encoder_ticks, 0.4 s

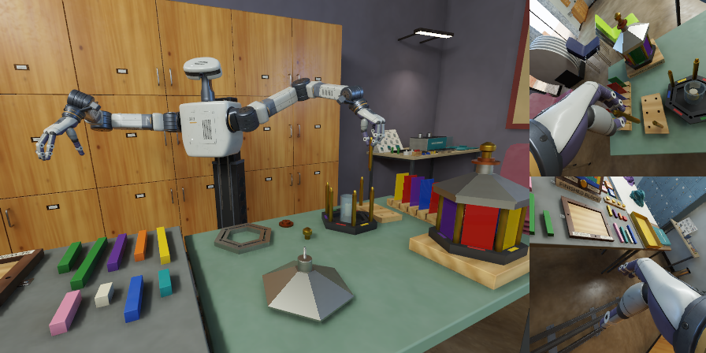R joints 94 57 -80 104 68 -77 47, 601 -271 283, 0 0 -100, 100 0 0, 96, tips 15 -12 123, 21 106 124, 4 106 125, -13 107 122, -28 104 102. L joints 58 144 -81 95 106 -41 15, 104 776 277, 0 0 -100, -51 -86 0, 6, tips 15 -35 124, 24 -57 125, 7 -55 125, -10 -43 56, -22 -41 51. Torso joints 650. Base. Camera 1184 739 368, -91 -36 -21, -36 93 -4
3120,2700,1133,3227,2827,1176,2587,96,15,-12,123,21,106,124,4,106,125,-13,107,122,-28,104,102,2708,3684,1126,3127,3251,1578,2216,6,15,-35,124,24,-57,125,7,-55,125,-10,-43,56,-22,-41,51,650,0,0,2048

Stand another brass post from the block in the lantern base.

3120,2700,1133,3227,2827,1177,2587,96,15,-12,123,21,106,124,4,106,125,-13,107,122,-28,104,102,2604,3684,1142,3280,3124,1668,2467,0,16,-43,122,23,-52,123,6,-51,123,-10,-43,56,-21,-41,52,650,0,0,2048
